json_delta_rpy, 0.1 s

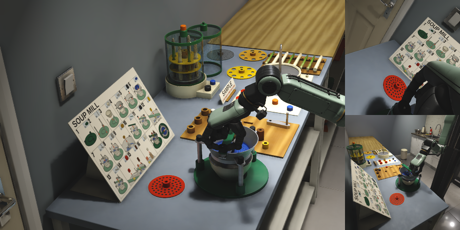R 526 231 164, 2 2 -100, 95 32 2, 9, tips 22 36 128, 24 75 130, 8 53 77, -14 51 69. Base. Camera -66 1457 1059, 46 -74 -49, -87 -50 -6

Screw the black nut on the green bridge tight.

{"arm": {"position": {"x": -0.5, "y": -0.2, "z": 0.0}, "rotation": {"roll": 0.0, "pitch": 0.1, "yaw": -6.4}, "grip": 0.00}}
